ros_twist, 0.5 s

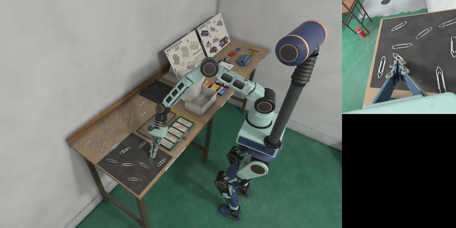R 502 431 24, -9 62 -78, 99 14 -1, 1. Base. Camera -38 1096 1186, 37 -61 -70, -86 -51 -2

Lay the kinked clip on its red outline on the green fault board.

twist: {linear: {x: 0.000, y: -0.004, z: 0.042}, angular: {x: 0.00, y: 0.00, z: -0.03}}
gripper: {position: 0.000}
cmd_vel: {linear: {x: 0.000, y: 0.000}, angular: {z: 0.000}}
